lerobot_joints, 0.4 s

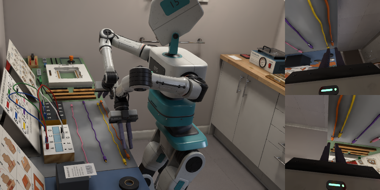R joints 108 34 -127 126 -95 105 -2, 337 -328 52, 0 -71 -71, 100 -1 1, 20. L joints 108 15 -125 116 -83 101 3, 345 239 52, 0 71 -70, -100 0 0, 20. Torso joints 353. Base. Camera 768 1420 840, -34 -86 -39, -94 33 10
{"right_j1.pos": 107.8, "right_j2.pos": 34.4, "right_j3.pos": -127.0, "right_j4.pos": 125.9, "right_j5.pos": -95.2, "right_j6.pos": 105.0, "right_j7.pos": -1.7, "right_grip.pos": 16, "left_j1.pos": 108.3, "left_j2.pos": 14.8, "left_j3.pos": -125.0, "left_j4.pos": 115.8, "left_j5.pos": -82.7, "left_j6.pos": 101.1, "left_j7.pos": 3.4, "left_grip.pos": 16, "t1.pos": 352.6, "forward.pos": 0.0, "left.pos": 0.0, "turn_left.pos": 0.0}

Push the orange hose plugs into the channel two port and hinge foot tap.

{"right_j1.pos": 102.9, "right_j2.pos": 33.3, "right_j3.pos": -129.2, "right_j4.pos": 123.9, "right_j5.pos": -98.9, "right_j6.pos": 102.4, "right_j7.pos": 0.3, "right_grip.pos": 16, "left_j1.pos": 104.0, "left_j2.pos": 13.8, "left_j3.pos": -127.5, "left_j4.pos": 114.9, "left_j5.pos": -87.0, "left_j6.pos": 98.4, "left_j7.pos": 4.7, "left_grip.pos": 16, "t1.pos": 352.7, "forward.pos": -0.1, "left.pos": 0.0, "turn_left.pos": 0.0}
